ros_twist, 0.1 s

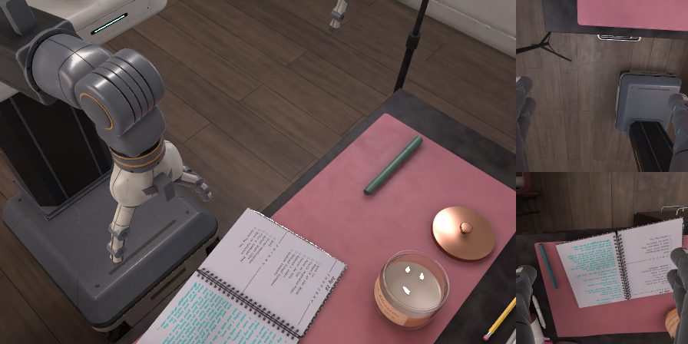R 576 -98 211, 0 0 -100, 0 100 0, 126, tips 0 -75 146, 12 74 147, -12 74 147. L 530 411 278, 0 0 -100, 0 -100 0, 126, tips 0 75 145, 12 -74 147, -12 -74 147. Camera 916 -257 796, -41 43 -80, 72 69 0

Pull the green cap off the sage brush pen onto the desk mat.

right_twist: {linear: {x: 0.003, y: -0.006, z: -0.102}, angular: {x: 0.00, y: 0.00, z: 0.00}}
right_gripper: {position: 0.126}
right_thumb: {thumb_x: 0.000, thumb_y: 0.000, thumb_z: 0.000}
right_index: {index_x: 0.000, index_y: 0.000, index_z: 0.000}
right_middle: {middle_x: 0.000, middle_y: 0.000, middle_z: 0.000}
left_twist: {linear: {x: 0.004, y: -0.004, z: -0.109}, angular: {x: 0.00, y: 0.00, z: 0.00}}
left_gripper: {position: 0.126}
left_thumb: {thumb_x: 0.000, thumb_y: 0.000, thumb_z: 0.000}
left_index: {index_x: 0.000, index_y: 0.000, index_z: 0.000}
left_middle: {middle_x: 0.000, middle_y: 0.000, middle_z: 0.000}
